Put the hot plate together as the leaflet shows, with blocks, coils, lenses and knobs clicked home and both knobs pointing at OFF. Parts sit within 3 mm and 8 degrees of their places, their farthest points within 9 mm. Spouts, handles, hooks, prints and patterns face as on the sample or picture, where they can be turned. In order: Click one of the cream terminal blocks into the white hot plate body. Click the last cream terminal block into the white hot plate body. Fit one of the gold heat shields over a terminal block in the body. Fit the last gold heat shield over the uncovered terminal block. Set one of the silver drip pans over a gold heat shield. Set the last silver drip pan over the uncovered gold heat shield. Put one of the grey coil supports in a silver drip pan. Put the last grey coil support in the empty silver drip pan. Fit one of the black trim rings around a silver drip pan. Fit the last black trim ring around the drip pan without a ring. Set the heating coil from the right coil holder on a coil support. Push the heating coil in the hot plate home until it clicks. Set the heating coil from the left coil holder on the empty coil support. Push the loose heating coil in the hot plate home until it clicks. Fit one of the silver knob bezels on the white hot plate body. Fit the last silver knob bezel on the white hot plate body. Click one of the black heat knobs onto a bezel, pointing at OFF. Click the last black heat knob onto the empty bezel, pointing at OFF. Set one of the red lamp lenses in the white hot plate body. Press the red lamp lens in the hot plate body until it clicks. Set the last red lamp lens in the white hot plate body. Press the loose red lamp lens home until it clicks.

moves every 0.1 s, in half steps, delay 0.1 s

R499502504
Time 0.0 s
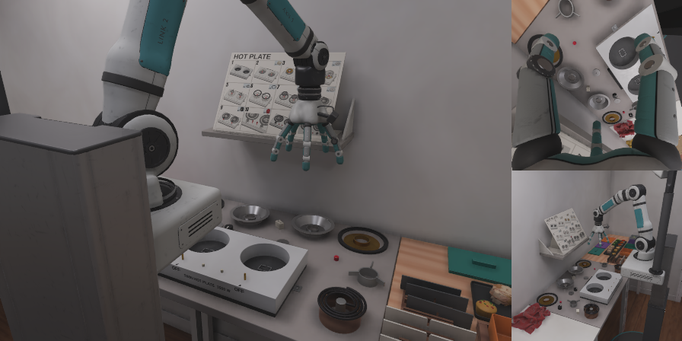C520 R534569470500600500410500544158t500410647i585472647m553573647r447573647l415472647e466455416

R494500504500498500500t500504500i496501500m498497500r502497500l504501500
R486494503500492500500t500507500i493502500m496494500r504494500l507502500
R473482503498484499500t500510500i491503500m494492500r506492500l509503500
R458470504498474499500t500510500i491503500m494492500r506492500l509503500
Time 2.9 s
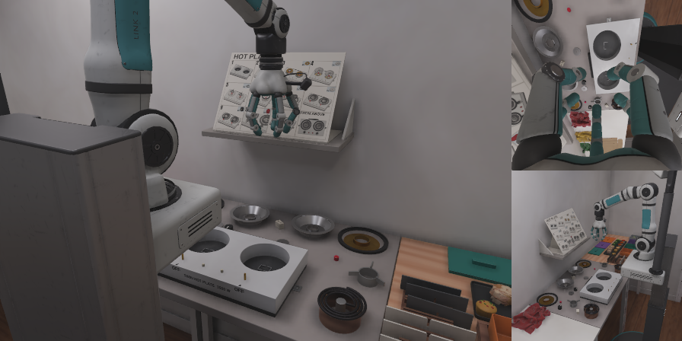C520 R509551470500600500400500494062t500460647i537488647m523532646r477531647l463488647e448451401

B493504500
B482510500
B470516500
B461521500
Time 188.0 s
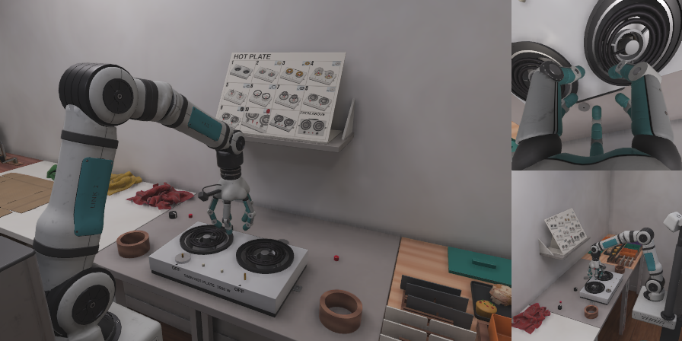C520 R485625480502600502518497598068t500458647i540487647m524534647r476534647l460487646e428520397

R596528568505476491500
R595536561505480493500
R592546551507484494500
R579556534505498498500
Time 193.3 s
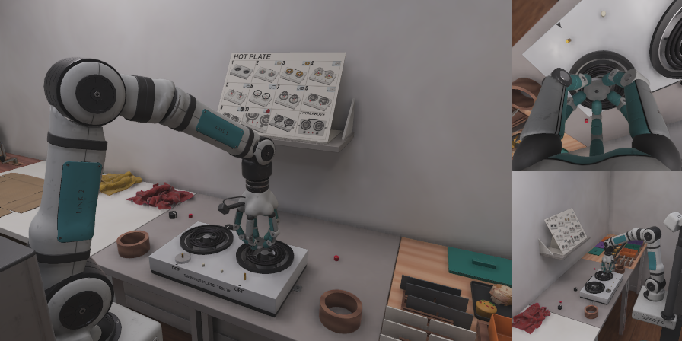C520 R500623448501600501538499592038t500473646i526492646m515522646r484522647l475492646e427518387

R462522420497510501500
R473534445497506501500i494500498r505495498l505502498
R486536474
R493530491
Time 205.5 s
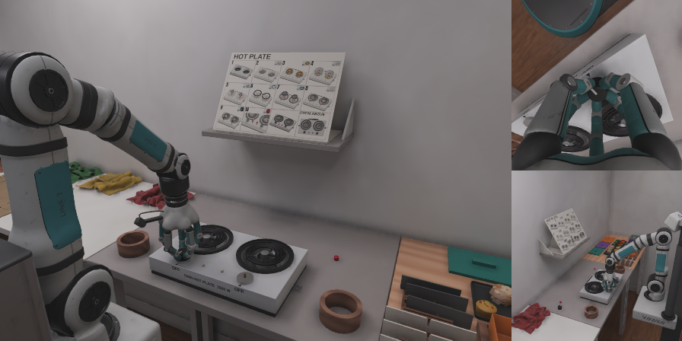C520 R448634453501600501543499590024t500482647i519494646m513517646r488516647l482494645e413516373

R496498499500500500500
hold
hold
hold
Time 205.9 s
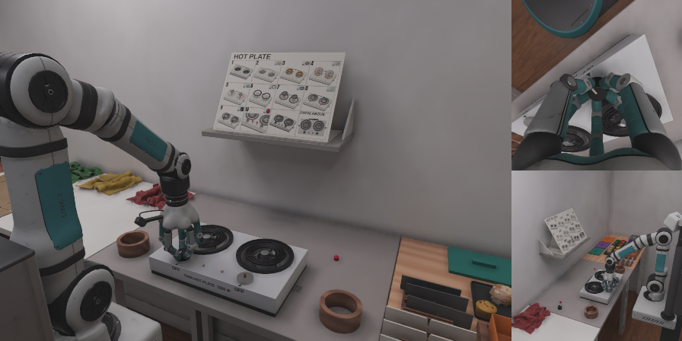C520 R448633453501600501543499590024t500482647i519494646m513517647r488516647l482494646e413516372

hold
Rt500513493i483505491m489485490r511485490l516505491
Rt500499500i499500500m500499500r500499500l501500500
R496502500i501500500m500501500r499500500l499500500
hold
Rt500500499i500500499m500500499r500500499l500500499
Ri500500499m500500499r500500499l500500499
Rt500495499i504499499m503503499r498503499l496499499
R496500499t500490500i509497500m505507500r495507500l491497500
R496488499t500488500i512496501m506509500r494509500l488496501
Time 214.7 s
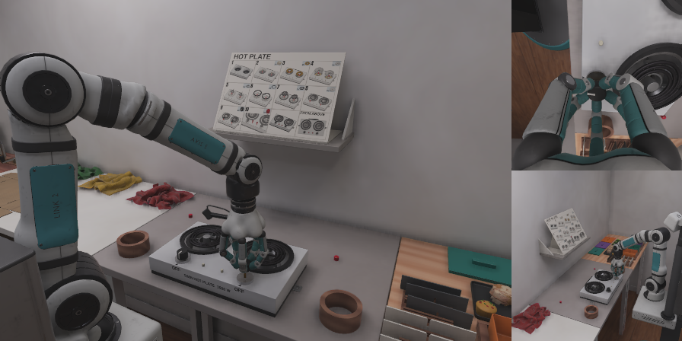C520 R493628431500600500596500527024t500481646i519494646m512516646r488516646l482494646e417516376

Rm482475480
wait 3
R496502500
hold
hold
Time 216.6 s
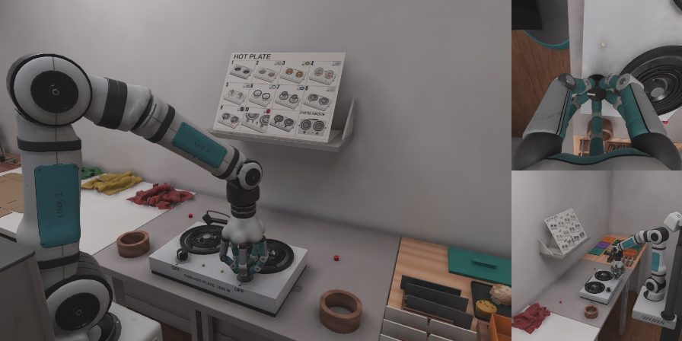C520 R493631431500600499596500529024t500481646i519494646m512516646r488516646l482494646e418516378

R496506499
hold
hold
hold
R496510500
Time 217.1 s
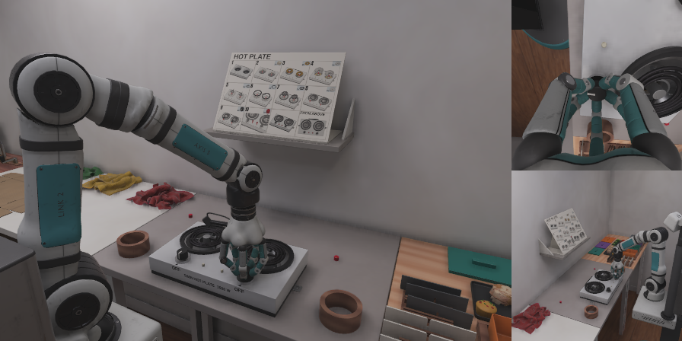C520 R493632431500600499596500529024t500481646i519494646m512516646r488516646l482494646e419516378

R496520500
R496524499
R494528498
R494528498500500500500
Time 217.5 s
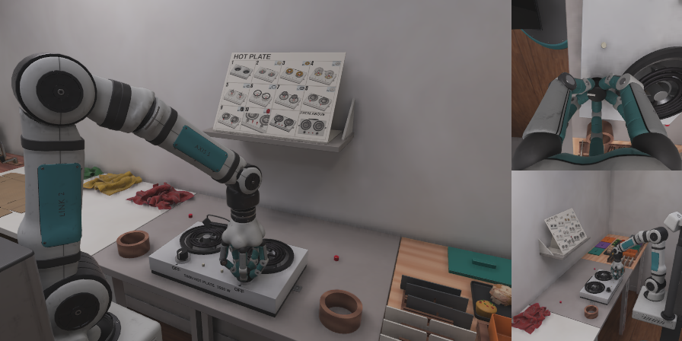C520 R493634431500600499596500529024t500481646i518494646m512516646r488516646l482494646e420516379

R496526499
R496512499
R494498498
R494496498
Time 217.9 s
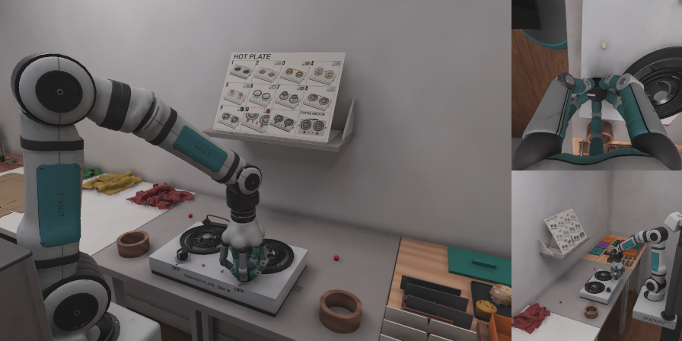C520 R493634431500600499596500529024t500481645i519494646m512516646r488516646l482494645e420516379

hold
hold
Rt500511494i484505491m490486491r510486491l516505491
R496500500t500499500i499500500m500499500r500499500l501500500
Ri500499500m500501500r499500500l499500500
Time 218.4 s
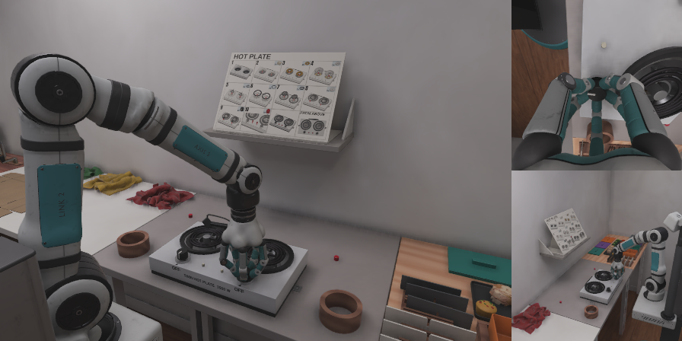C520 R493633431500600499596500529025t500481646i519494646m512517646r488517646l481494646e419516378

Ri500500499
Rt500500499i500500499m500500499r500500499l500500499
Rt500499499i501500499r500500499l500500499
Rt500495500i504498500m503503500r498503500l496498500
R496498499t500494501i506498500m504504500r497504500l495498500
R496488499i504498501r497504500l495498500
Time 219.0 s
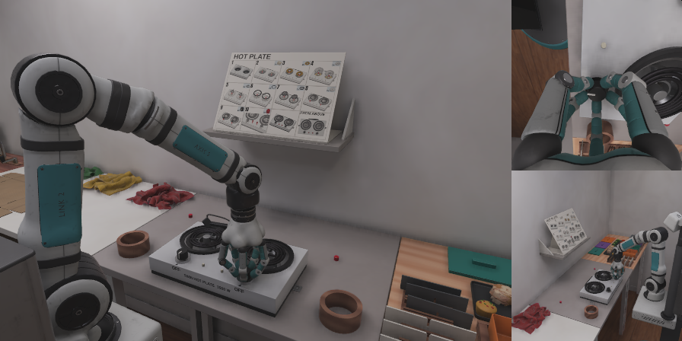C520 R493633431500600499596500529029t500478645i521493646m513519646r486519646l479493646e419516378

R497474501m501502500r499502500
R501460503
R508454507
R530462517500498500500
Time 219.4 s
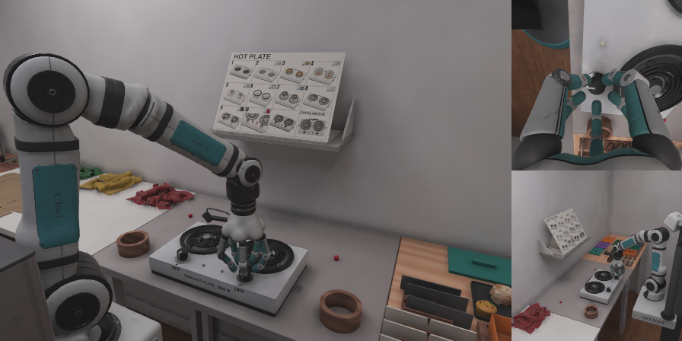C520 R493628431500600499596500529039t500473646i526491647m516522646r484522646l474491646e417516377

R551476530
R571494544500496500500
R588508552502496501500
R596516557502496501500
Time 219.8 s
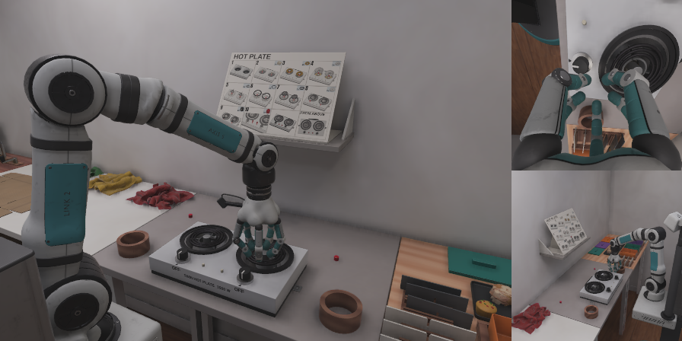C520 R504622438500600499595500531039t500473646i526491647m516523646r484522646l473491646e425517382

R598522558501494498500
R598526558501496498500
R598528558503496499500
R595534559503496499500
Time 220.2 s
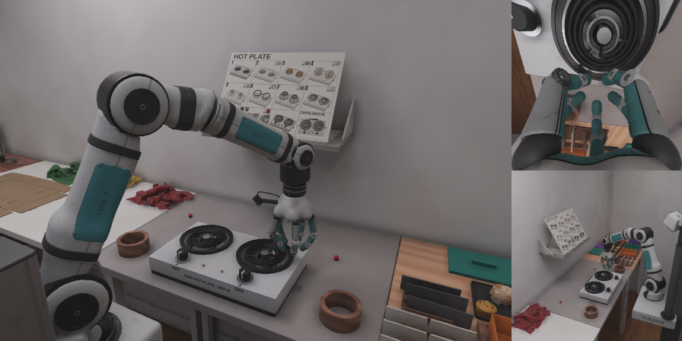C520 R527626451499600500594501535039t500473646i526491647m516523646r484522646l473491646e445525396

R593538560501496498500
R586548562
R578554561501498496500
R562554553
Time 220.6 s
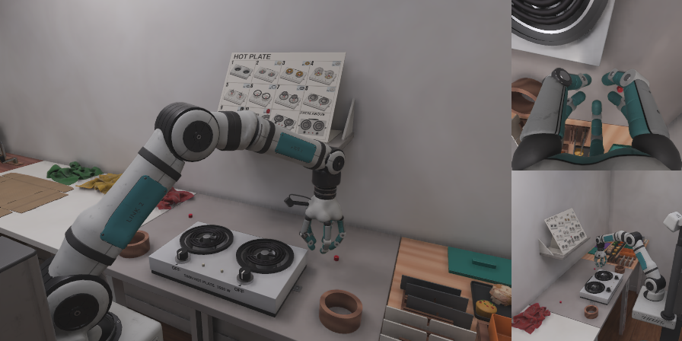C520 R548635465498600500593502537039t500473646i526491647m516523646r484522646l473491646e464541409

R544548542
R526536527501502498500
R512522513
R502508505
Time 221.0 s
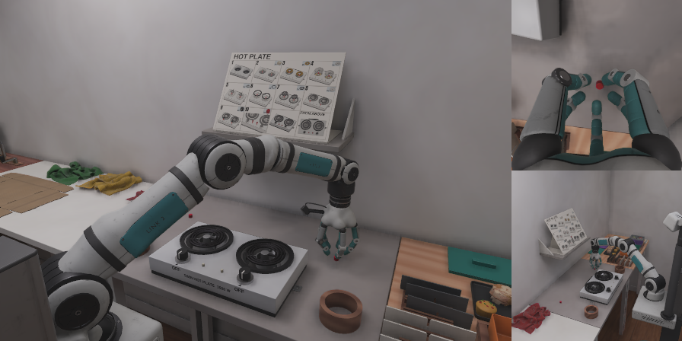C520 R560645474499600500593501537039t500473646i526491647m516523646r484522646l473491646e475557417

hold
hold
hold
hold
R494512498t500503500i497501500m499498500r502498500l502501500
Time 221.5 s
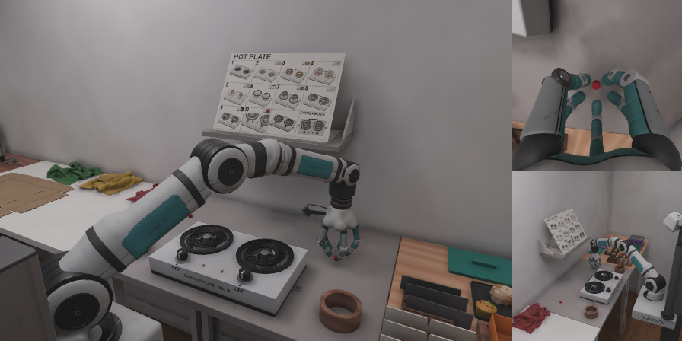C520 R561646475500600500593500537039t500473646i526491647m516523646r484522646l473491646e475559418

R495524496t500505500i495502500m498497500r502496500l503501500
R495526496r502496500l503501501
R497520497t500505500i495502500m498497500r503496500l503501501
Rt500505500i495502500m498497500r503496500l504501500
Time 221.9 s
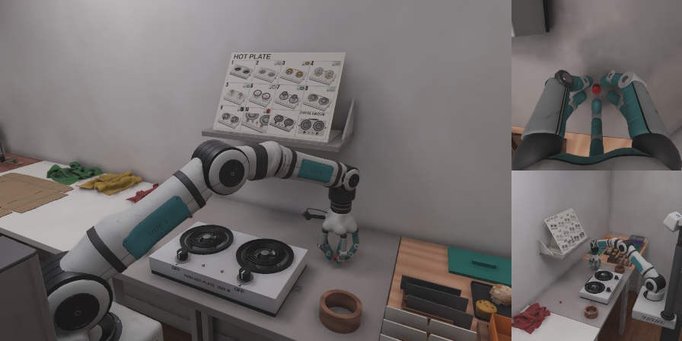C520 R561650475500600500593500537034t500476646i523492647m515521646r485520646l475492646e476560418

R494502498t500505500i495502500m498497500r503496500l505502500
Rt500505500i495502500m498497500r503496500l505502500
Rt500505500i495502500m498497500r503496500l505502500
Rt500505500i495501500m497496500r503496500l505501500
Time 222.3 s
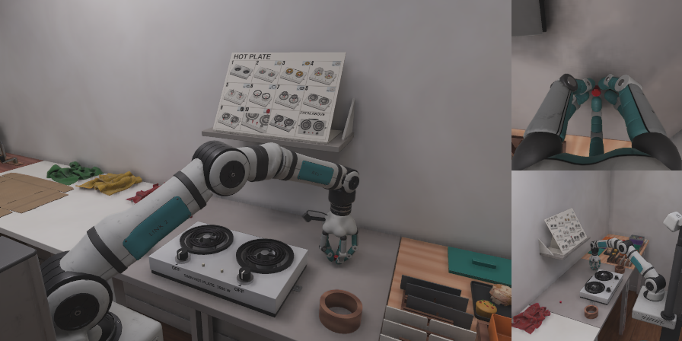C520 R561651475500600500593500537022t500483647i517495647m512517646r489515647l480494647e476560418

Rt500505500i495501500r503496500l505501500
Rt500505500i495501500m497496500r503496500l505501500
Rt500500499i500500499m497496500r500500499l505502500
Rt500499499i500500499m497496500r500500499l505502500
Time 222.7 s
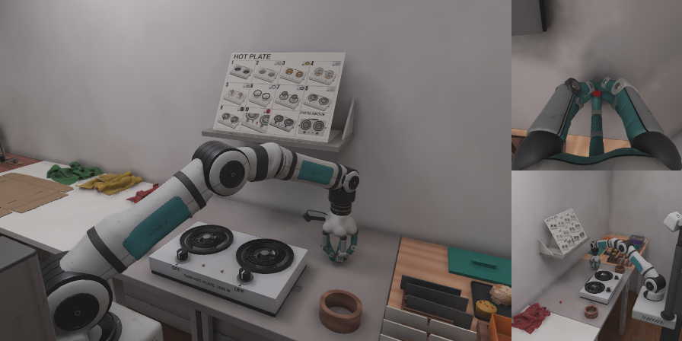C520 R561651475500600500593500537014t500487647i513496648m510513646r491512648l486495647e476560418

Rt500503498i496501498m499499499r502497498l502501498
Rt500507497i491503496m497496496r505493496l505502496
Rt500510496i487504494m494492494r508490494l510503493
Ri489504494
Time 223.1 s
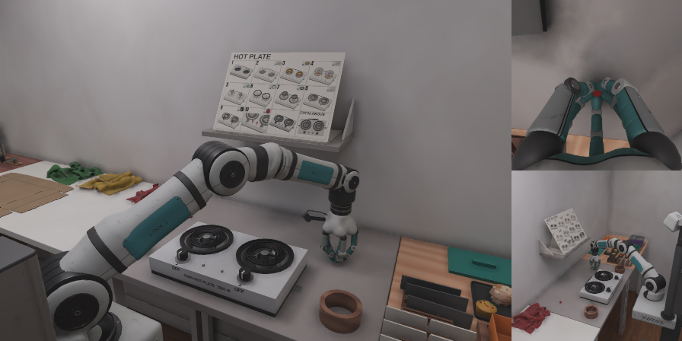C520 R561651475500600500593500537012t500488647i512496647m509512647r491512647l487496647e476560418

R494500498l510503495
R494488498
R492472497r507490494
R482450491501496498500
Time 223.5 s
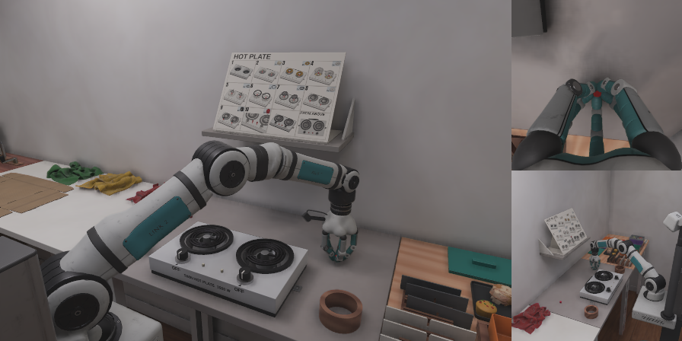C520 R561651475499600500593501537011t500489647i512497647m509512646r491512647l488496646e476560418

R464440482501492498500
R440438473500484500500
R418444463500478500500
R399450456500474500500
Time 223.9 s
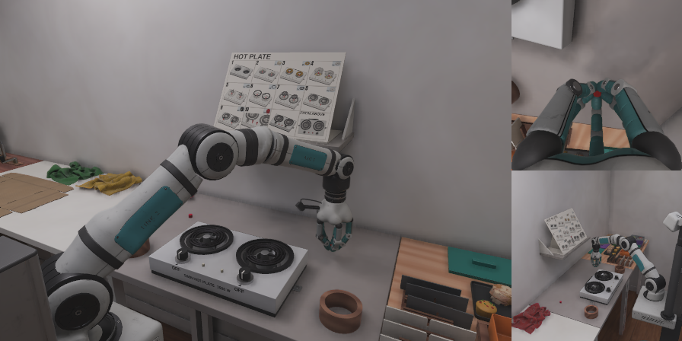C520 R554639472500600500590500543011t500489647i512497647m509512646r491512647l488496647e469548414

R386458451498472499500
R380468449497472501500
R380474449499470502500i489503494m494493496r508490494l509503495
R380480449499470502500
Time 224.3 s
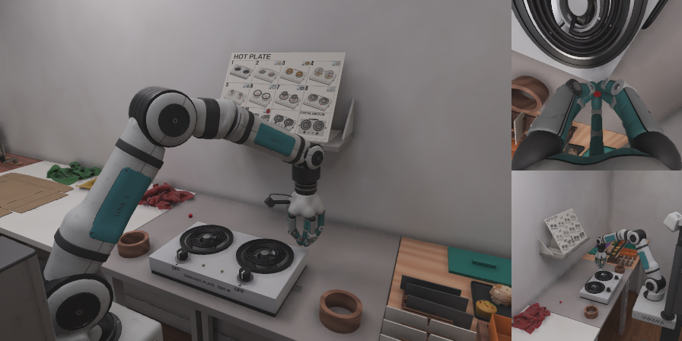C520 R530629461501600500579499561011t500489647i512497647m509512646r491512647l488496647e450529402

R376484450497470501500
R376488450497470501500
R375492452499472502500
R381500454499472502500
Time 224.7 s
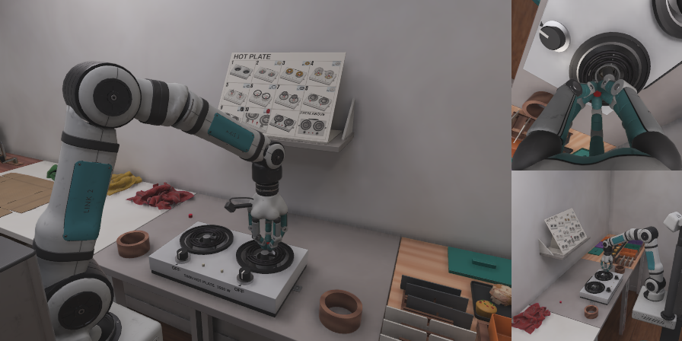C520 R504625450501600500563499577011t500489647i512497647m508512647r491512647l488496647e430519388

R390510457499474502500i489504494r508489493l508504496
R414524466499480502500
R440536478499486502500
R466538487497492501500
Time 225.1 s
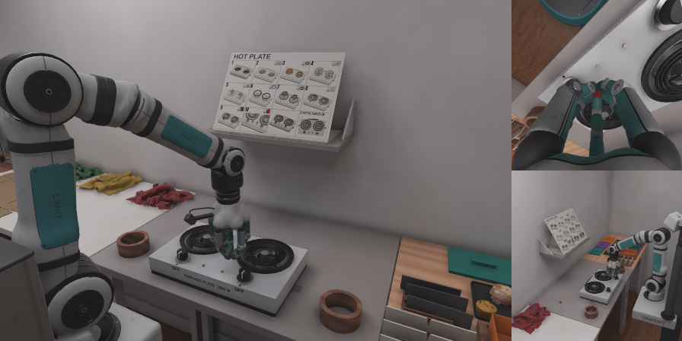C520 R482627441501600501548499588011t500489647i512497647m508512647r491512647l487497647e415516375

R483530494
R492518499
hold
Rm495494496l508503495
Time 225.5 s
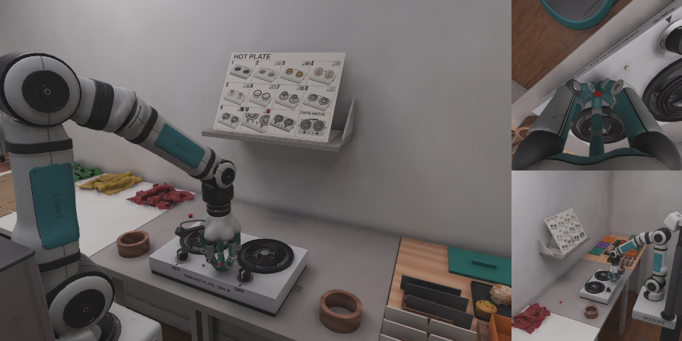C520 R477634439500600500545500590011t500489647i512497647m508512647r491512647l487497647e415516375

hold
hold
hold
R496502499
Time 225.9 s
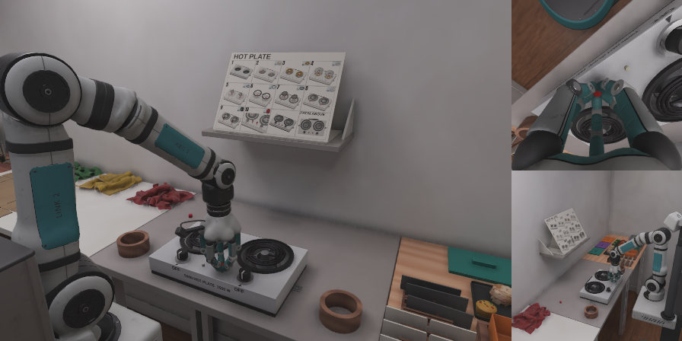C520 R477634439500600500545500589011t500489647i512497647m508512647r491512647l487497647e415516375

hold
Rr508488492l508502496
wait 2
R494500498
hold
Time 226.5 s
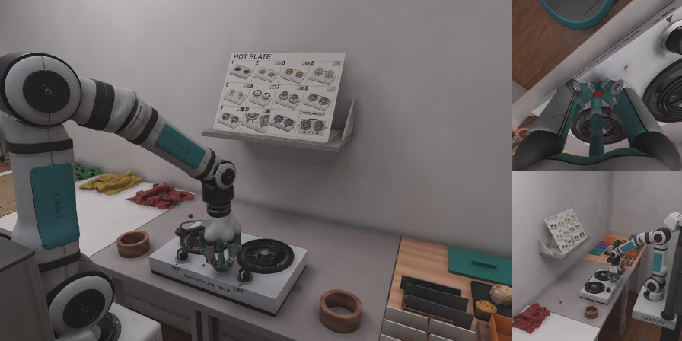C520 R477634439500600500545500589011t500489647i512497647m508512647r491512647l487496647e415516375

R494502498
R494506498
R496508500
R496508500
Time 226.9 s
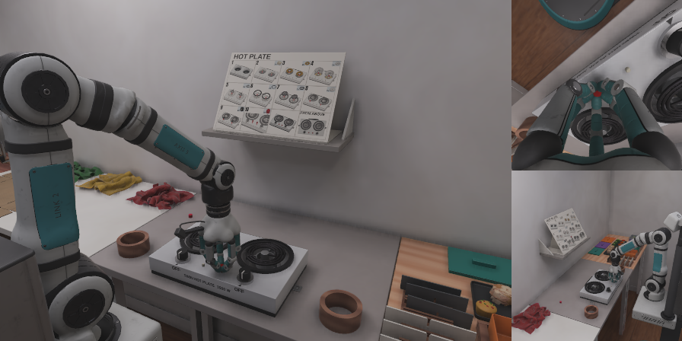C520 R477634438500600500545500589011t500489647i512497647m508512647r491512647l487496647e415516375

R496508500
R496506499
R496504499
hold
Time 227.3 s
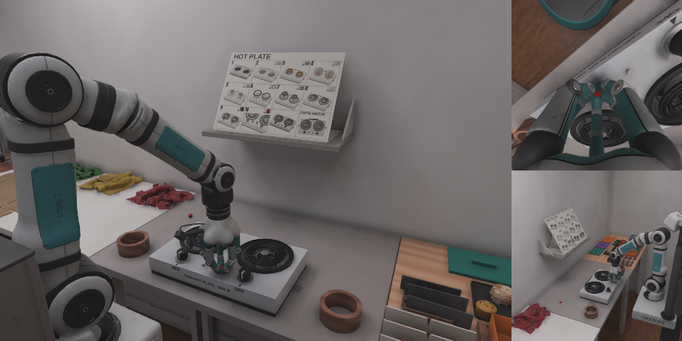C520 R477636439500600500545500589011t500489647i512497647m508512647r491512647l487496647e415516376

Rt499508496i488504493m495495496r510489492l507503496
hold
Rt499506497i490503495m496495497r508491494l506503497
Rt500502499i496501498m499498499r503496498l502501499
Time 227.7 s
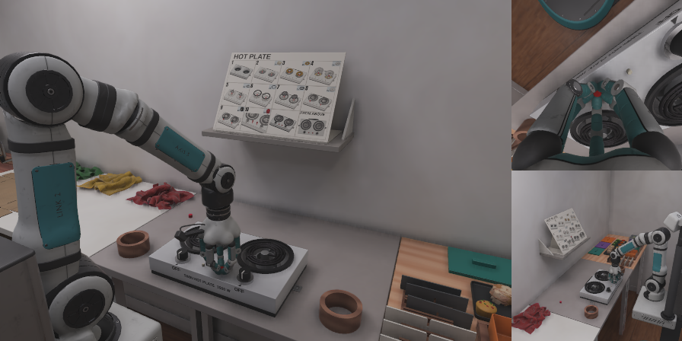C520 R477636438500600500545500589011t500489647i512497647m508513647r491512647l487496647e415516376

Rt500499500i501500500m500499500r499500500l500499500
Rm500501500l500499500
Rt500499500m500501500l499499500
Ri501500499m500501499r499500499
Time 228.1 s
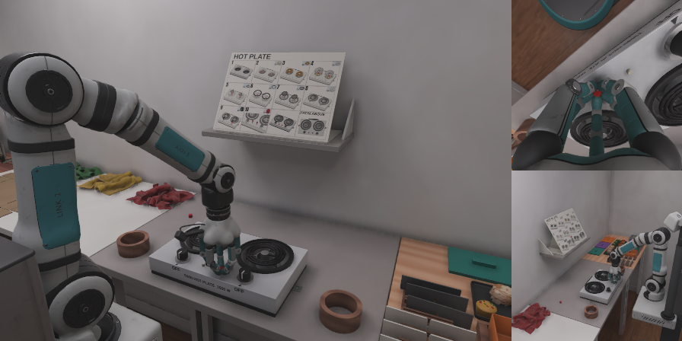C520 R477636438500600500545500589014t500488647i513497648m509513647r490513648l486496647e415516376

Rt500497499i502499499m502502499r498502499l497499499
Rt500496499i504498499m503503499r497503499l496499499
Rt500497500i503499500m502502500r498503500l497499500
Rt500497500i503499500r500501500l499499500
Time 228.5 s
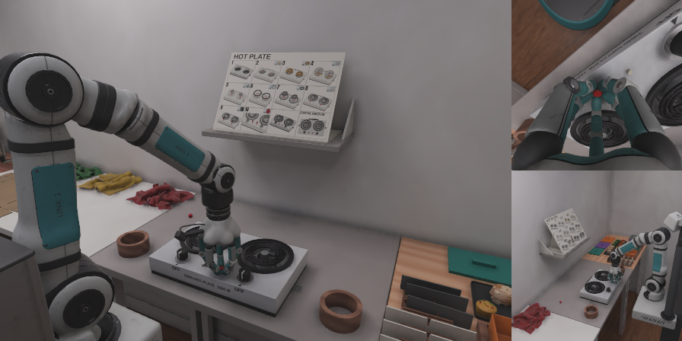C520 R477636438500600500545500589017t500486647i514496647m510515646r489514647l485495647e415516376

Ri501499500m500499500r502499500
R497490501t500499500m499498500r502498500
R499480504
R502482511
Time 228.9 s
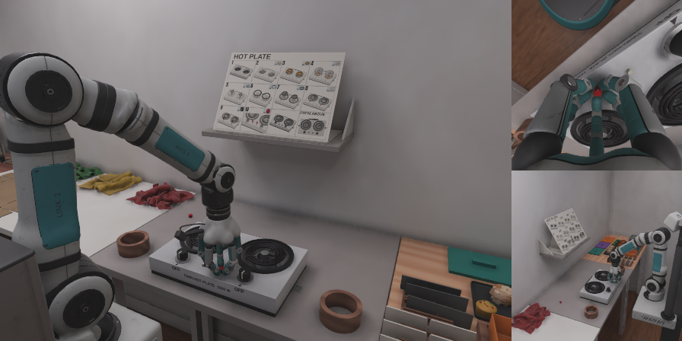C520 R477636438500600500545500589022t500483646i517495646m511516646r489516647l483494647e415516376

R506492519
R506498519
R503504514
R502510507
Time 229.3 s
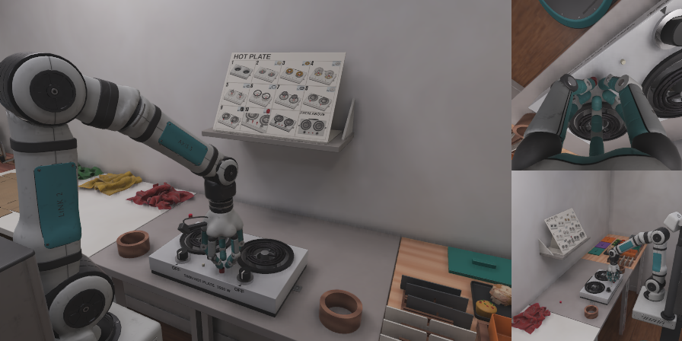C520 R479633442500600500545500589019t500483647i517495646m510515646r490514647l483494647e416516377

R497516501
R496520499
R496526500
R497526503t500497502
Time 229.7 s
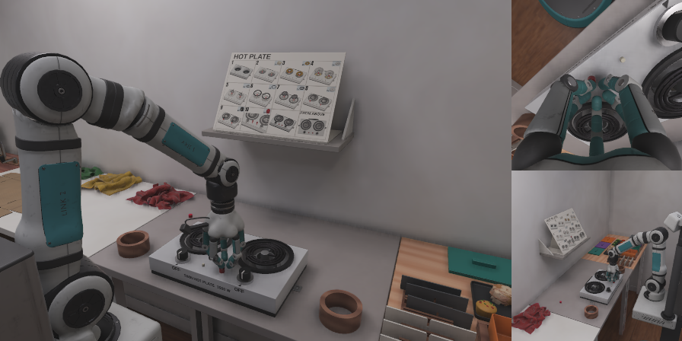C520 R479634443500600499545500589018t500484645i517495646m510515646r490514647l483494647e418516379

R497522503t500495503
R497506503t500495504
R497490503
R496488500t500495504
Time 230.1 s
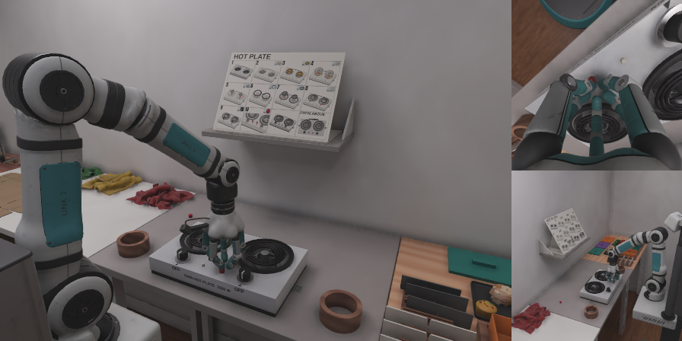C520 R479634443500600499545501589018t500484645i517495646m510515646r490514647l483494647e418516379

Rt500499501
Rt500502499
hold
R496498499t500501498m501500500r499501499l499500500
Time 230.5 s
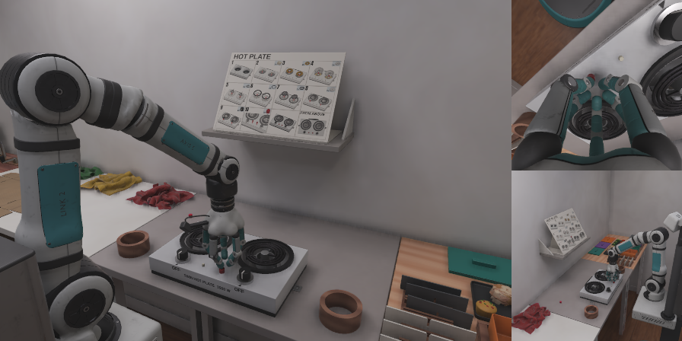C520 R479632443500600500545500589021t500481648i517495646m510515646r490514647l483494646e417516378

R496488500t500496499i504499500m503503500r497504499l496499500
R494478504502498501500t500492500i507497500m505506500r495506500l493498500
R487468517t500491500i509497500m505507500r495507500l492497500
R481462534
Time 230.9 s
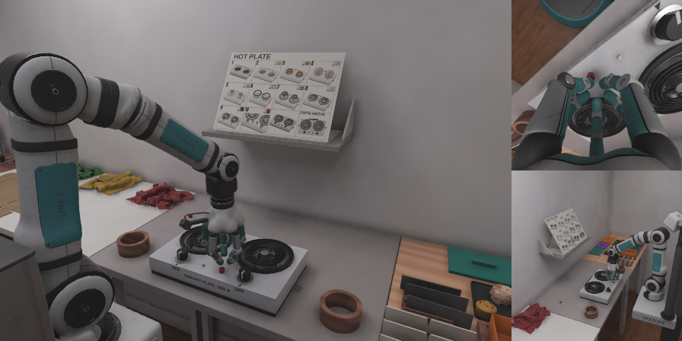C520 R479630443500600500544500590027t500478646i520494646m512517646r488517646l480493646e416516377

R470470564501500498500r498503500
R458484589
R451496608500498500500l499500500
R449506615
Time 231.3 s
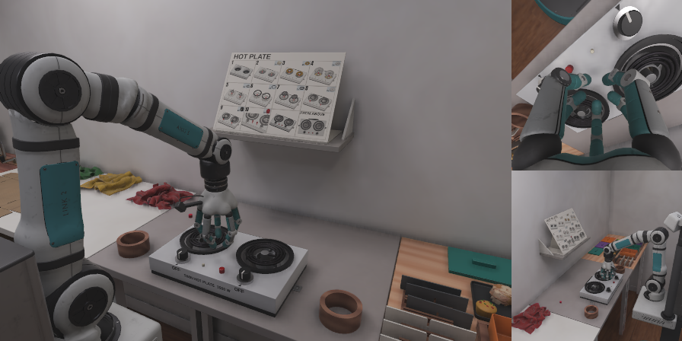C520 R473623456501600501544499590039t500472646i526492646m516522646r484522646l474491646e417516379

R447512619
R447514619
R448516617
R446518617
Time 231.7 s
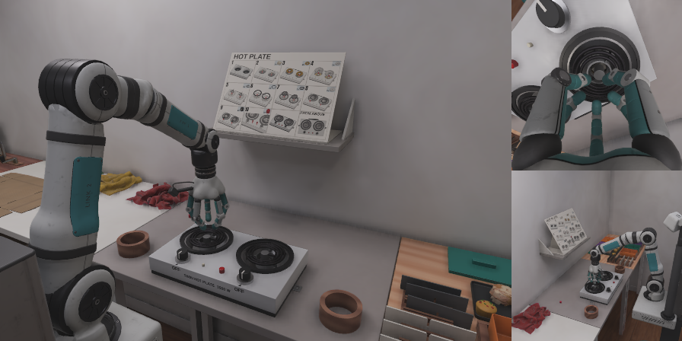C520 R464624479501600500543500590039t500472646i526491646m516522646r484522646l474491646e422519396

R448522617
R448526617503500499500
R449532615
R449536613
